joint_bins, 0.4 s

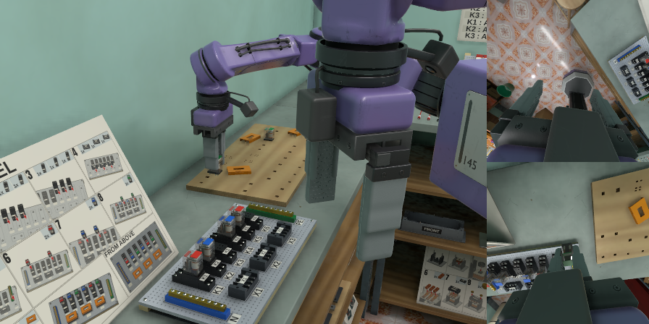R joints 111 66 71 95 -46 -110 102, 515 -370 128, 0 -1 -100, -62 -78 1, 20. L joints 155 16 19 74 11 -105 46, 542 249 331, 0 0 -100, 0 -100 0, 94. Torso joints 722. Camera 743 604 549, -26 -88 -39, -96 29 1

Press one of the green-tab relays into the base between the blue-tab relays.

129 81 123 119 135 145 156 0 128 128 128 128 128 128 128 255 128
